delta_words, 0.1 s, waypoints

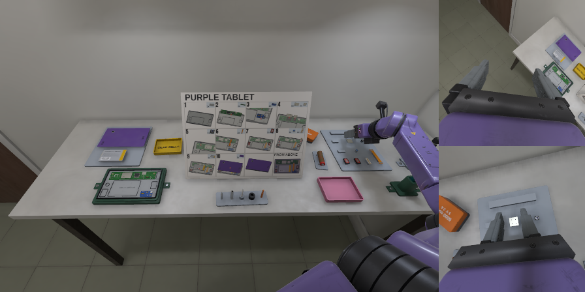R 548 555 605, -1 76 64, 100 0 1, 37. L -548 249 111, -41 77 49, 77 0 64, 94. Base. Head -26 46. Camera 601, 0 72 70, 100 0 0

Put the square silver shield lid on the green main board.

R right 1 down 3 L right 0 tipaway 0 B500500500 E504499
